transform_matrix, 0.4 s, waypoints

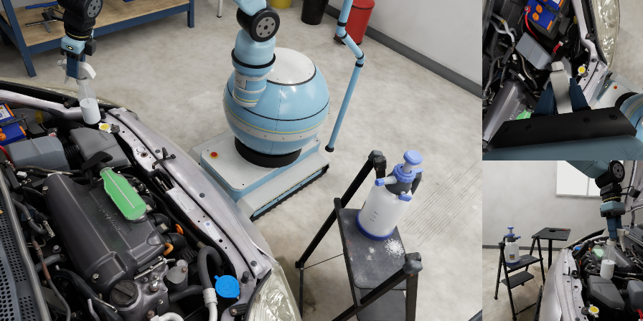R 895 24 1046, 18 -21 -96, -75 -66 0, 28. Camera 1193 1031 1721, -49 -49 -72, -76 64 9
matrix: 0.639 -0.748 0.179 0.895 -0.718 -0.664 -0.208 0.024 0.274 0.004 -0.962 1.046; gripper: 0.028

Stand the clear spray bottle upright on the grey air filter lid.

matrix: 0.641 -0.746 0.180 0.908 -0.717 -0.666 -0.207 0.006 0.275 0.003 -0.962 1.047; gripper: 0.000
